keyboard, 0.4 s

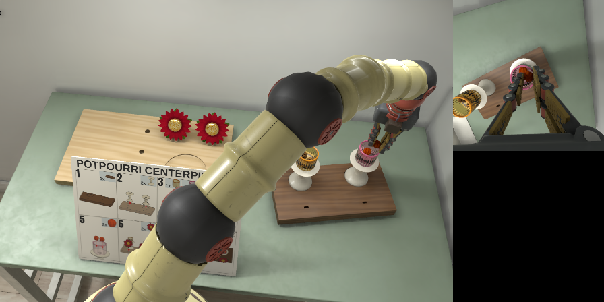R 423 930 712, 4 99 16, 95 1 -30, 17. Base. Camera 1135, 2 81 59, 100 -2 0

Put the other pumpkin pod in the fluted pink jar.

> a3 f1 s2 x6
